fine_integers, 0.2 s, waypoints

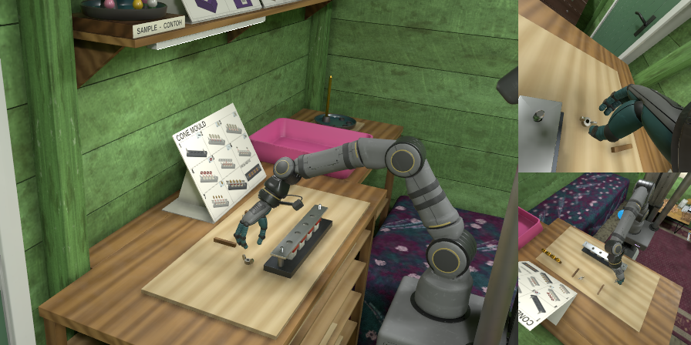R 556 99 75, 0 0 -100, 59 80 -1, 31, tips 13 17 104, 17 60 105, 4 61 105. Base. Camera -1 1325 854, 38 -84 -39, -90 -43 5
55594,9862,7541,-9805,-29810,67,3089,1308,1744,10432,1741,6049,10509,373,6138,10515,0,0,0

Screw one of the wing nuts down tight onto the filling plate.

56107,10792,4847,-8894,-30081,-62,3208,1226,1664,10413,1741,6121,10481,373,6150,10588,11,40,-4
